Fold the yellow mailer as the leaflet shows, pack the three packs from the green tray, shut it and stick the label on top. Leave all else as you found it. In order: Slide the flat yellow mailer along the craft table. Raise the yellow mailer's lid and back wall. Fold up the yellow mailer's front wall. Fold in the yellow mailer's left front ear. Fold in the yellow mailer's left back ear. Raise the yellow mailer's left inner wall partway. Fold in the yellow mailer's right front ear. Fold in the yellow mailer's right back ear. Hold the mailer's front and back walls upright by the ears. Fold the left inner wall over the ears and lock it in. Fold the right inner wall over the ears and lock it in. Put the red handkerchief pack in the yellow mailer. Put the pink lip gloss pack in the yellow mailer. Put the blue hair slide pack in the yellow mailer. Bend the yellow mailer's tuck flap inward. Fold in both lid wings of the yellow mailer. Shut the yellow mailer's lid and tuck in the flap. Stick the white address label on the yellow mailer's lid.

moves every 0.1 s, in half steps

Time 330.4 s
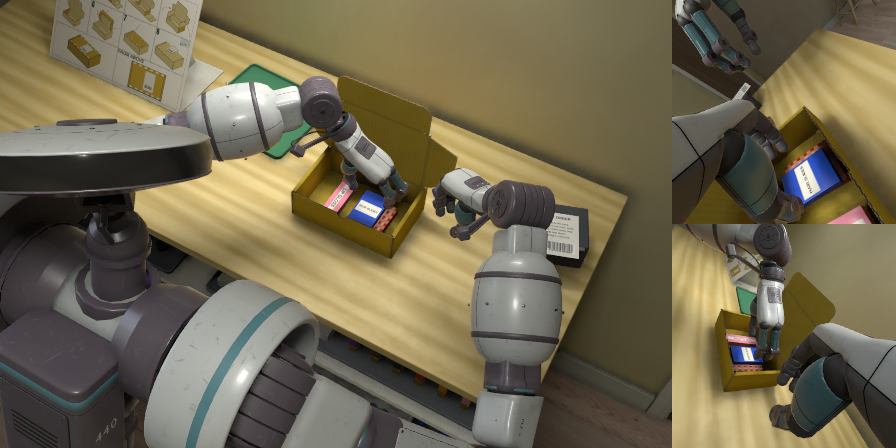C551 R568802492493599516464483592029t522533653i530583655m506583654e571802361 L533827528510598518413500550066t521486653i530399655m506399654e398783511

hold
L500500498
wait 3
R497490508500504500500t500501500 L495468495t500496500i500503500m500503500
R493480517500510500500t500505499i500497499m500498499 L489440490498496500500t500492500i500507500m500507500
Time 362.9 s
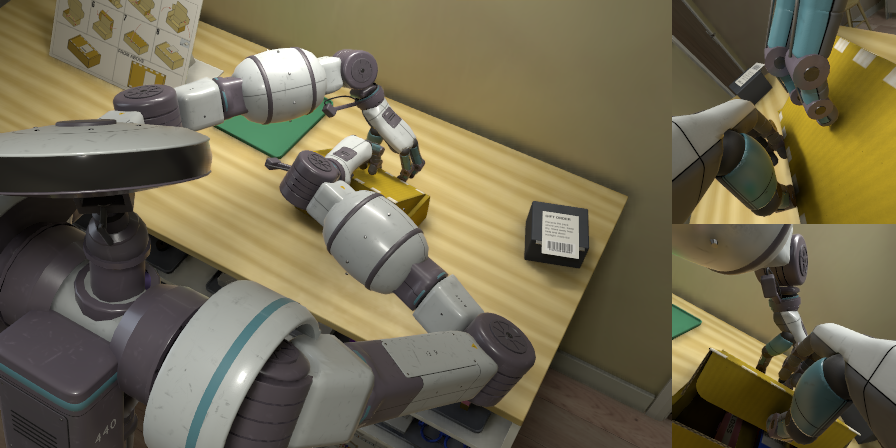C551 R524814527521594527558466574051t521521653i530593654m505593655e573785406 L544833551500600500414500551041t521473654i530411655m505412655e426763517

R489528492514500490500 Lt501499500
R484536485518500487500 L498500498
R484534483518500487500
R486528484512500490500 Lt501499499
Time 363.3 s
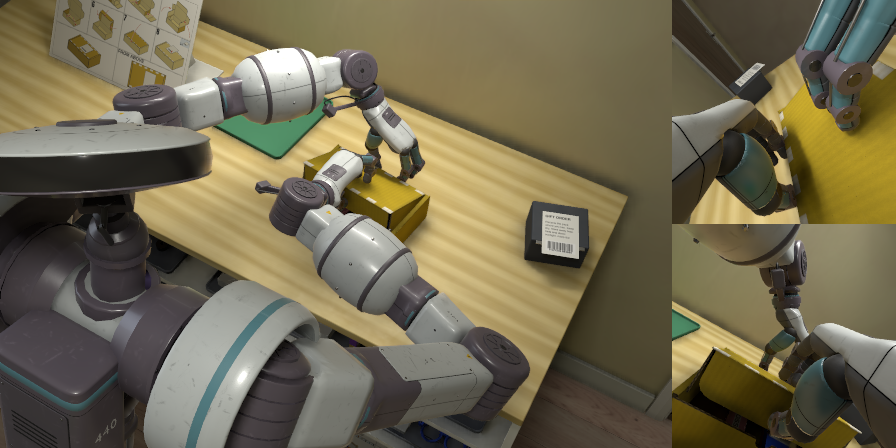C551 R522819525528589536555454570049t520524653i530593654m505593655e571790402 L544833551500600500414500551040t521473654i530411655m505412655e426763517

R490522486t502502500 Li500502499
R495514493491500507500e502496500
R500510498479500517500t502501500e504486511
R502506502472500522500t502501500
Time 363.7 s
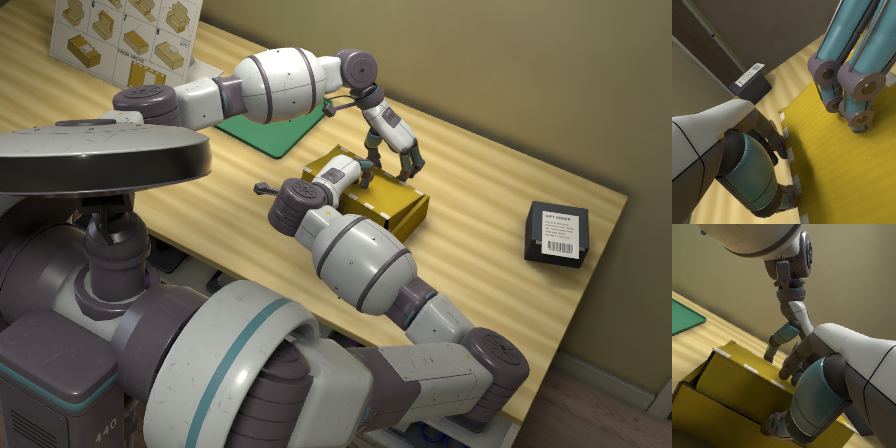C551 R520821523525591532557459572052t521522654i530593654m505595655e571790402 L544833551500600500414500552040t521472653i530412654m505412655e426763517

R502512502468500523500
R500512500468500523500m500498500 L500500500
R500514500470500523500t499500500 Li501500500
R500518500472500522500t499499500m501498500e497492516
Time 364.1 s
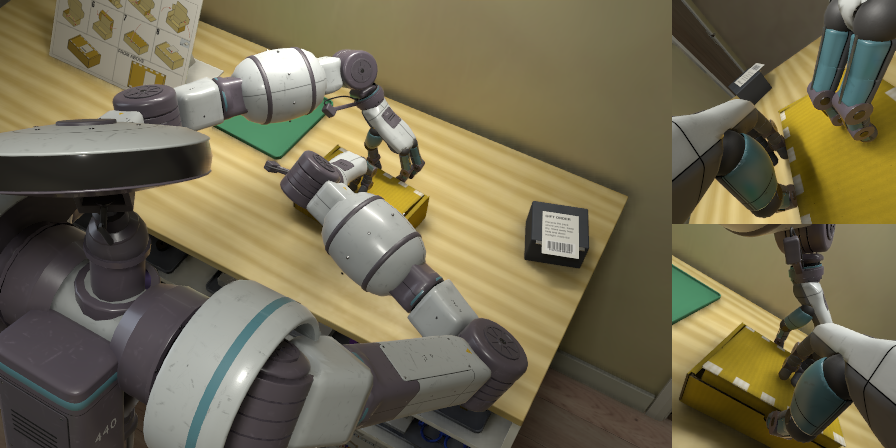C551 R519824522508599510561488578049t522524653i530593654m505595655e570788405 L544833550500600500414500552039t522472653i530413654m505412655e426763517

R500520500474500520500e498492514
R500522500484500514500e497498508 Li499499500
R500524500491500507500m500497500 Lt499501500
Rm500499500
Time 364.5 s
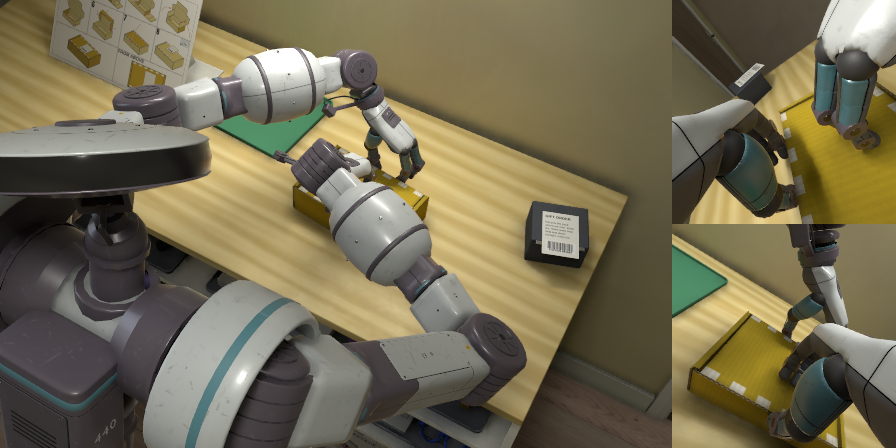C551 R519826522500600501562499578049t522524653i530593654m506592654e570787407 L544833550500600500414500552040t522472653i530412654m505412655e426763517

R498518498
hold
Rm499500500
Rt500499500i500499501
hold
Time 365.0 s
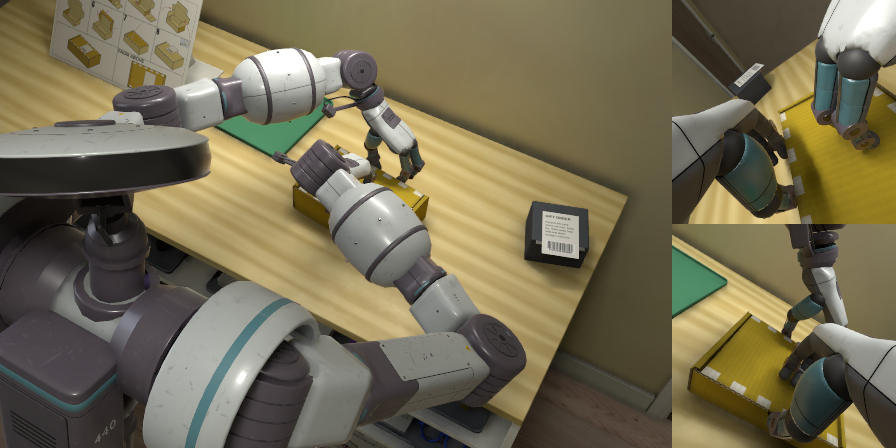C551 R519827522501600501562498578049t522523653i529594654m506592654e570787407 L544833550500600500414500552040t521472653i530412654m505412655e426763517

R500512498t500502500m500499501 L501494504
R502484498t500506500i500496500m500495500 L503470507
R511452496498498500500t500509500i500492500m500492500 L505440509
R542440480509496495500t500511500i500489500m500490500e539470470 L500412512500498500500e485456520
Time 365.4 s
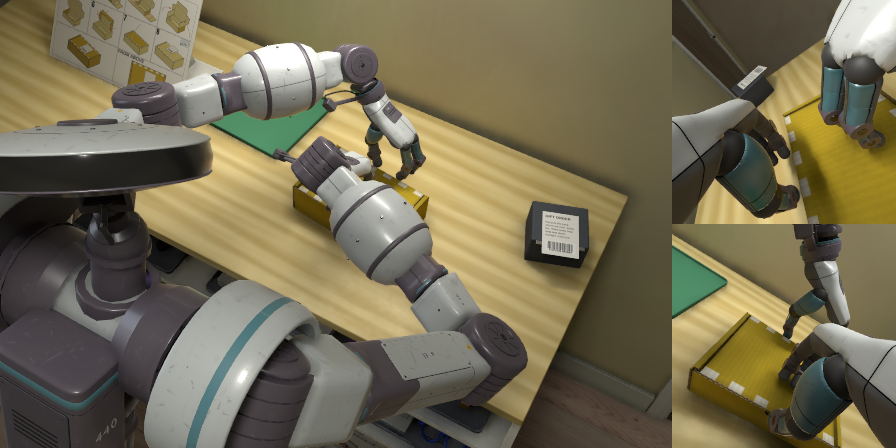C551 R520823522501600501562499579040t522528653i530590655m506588654e571787408 L544828551500600500414500552040t521472653i530412654m505412655e425761518

R576456458518496491500t500504500i500489500m500495500e561470425 L486404512500494500500e470452523
R599482441522496487500t499504500i500495500m500495500e568476392 L454426519500484500500e433470524
R603490442525494486500t500502499i500498499m500498499e563478376 L427452527500472498500e397488522
R602496444525494484500t501512497i500493498m500495499e557474371 L405472537498466498500e378494517
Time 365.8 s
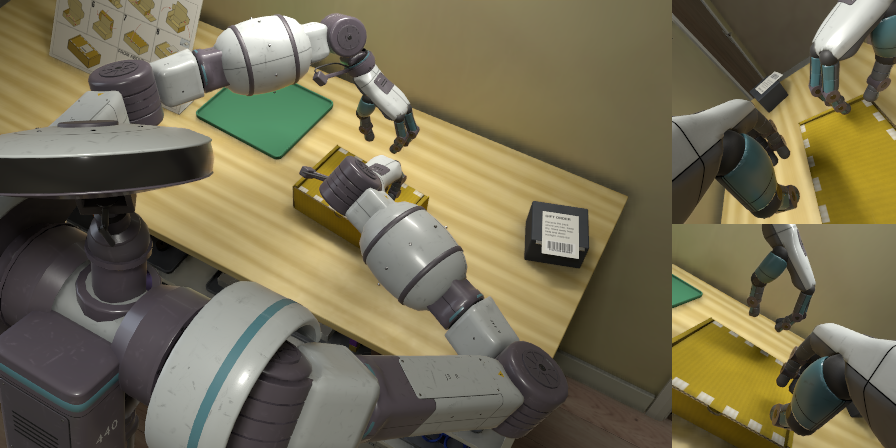C551 R535816513508599513559485579026t521534653i530581655m506581655e583781388 L539813554500600501411500545040t521472653i530412654m505412655e413754523

R600498445525494484500t500501500i500499500m500499500e550470368 L400478541496464497500e378494513
R600500443525494486500t500504500i500498500m500499500e544466367 L401478539496464497500e384492505
R603500442527494486500t501511497i500493498m500496499e536464368 L405478533498466498500e389490500
R605498442527494486500t499498501i500501501m500500501e527458373 L418478529500470498500e403488497
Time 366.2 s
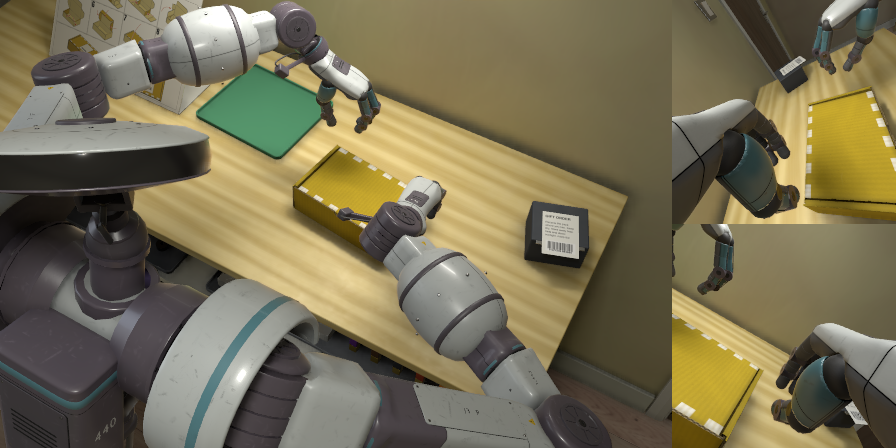C551 R556816503517594530552465578017t522540652i530577654m506579654e592774362 L519808563502600500402502520040t521472653i530412654m505412655e388752525

R605500442527494484500i500504501e520456378 L433486524500476498500e426490494
R604500444527494484500e513454385 L461494516498486500500
R604502446527496486500m500501500e507456394
R604502446527496486500e502458403
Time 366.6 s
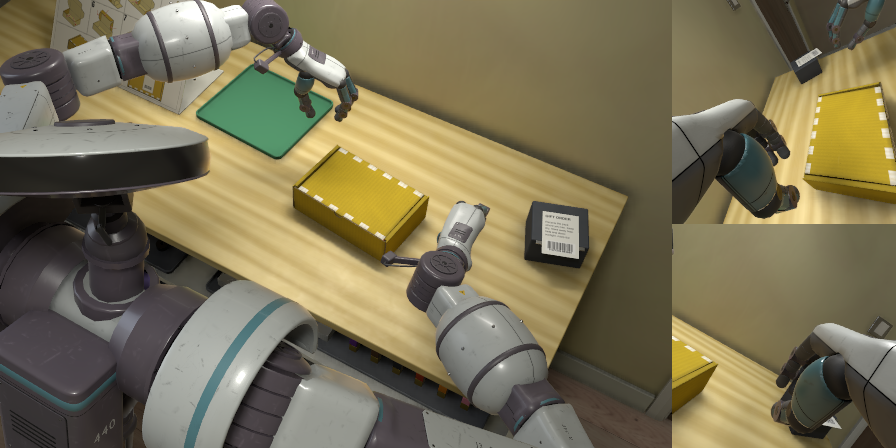C551 R580814490527583550543444570021t521538654i530579654m506579655e595765338 L508805567504600500400504506040t521473653i530412654m505412655e378751524

R606504444527494486500e498460413 L502502500500500500500
R606502444527494484500e494462422
R604502444525494484500e492470434
R604500446527496484500e493474446
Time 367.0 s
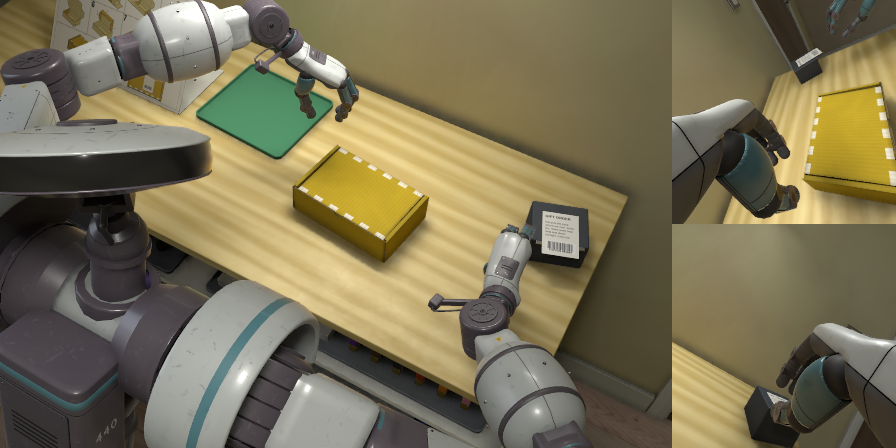C551 R598814481532571563535429562021t521537654i530579654m506579655e594756321 L508805567504600500400504506040t521473653i530412654m505412655e378751524

R604510446525496486500
R600516459525494486500
R591528476522494487500
R562550504515498492500
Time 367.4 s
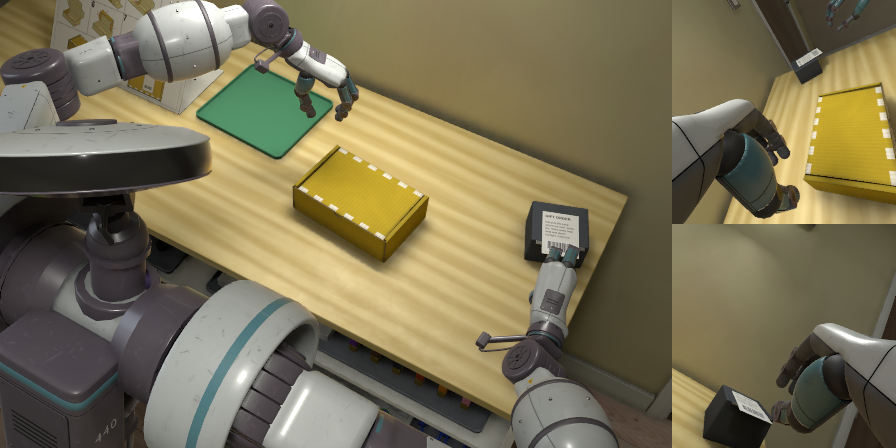C551 R621815471536554576523416549021t521537654i530579654m506579655e592756316 L508805567504600500400504506040t521473653i530412654m505412655e378751524

R533560532
R513564547502502498500
R507556544e488554547
R502536525
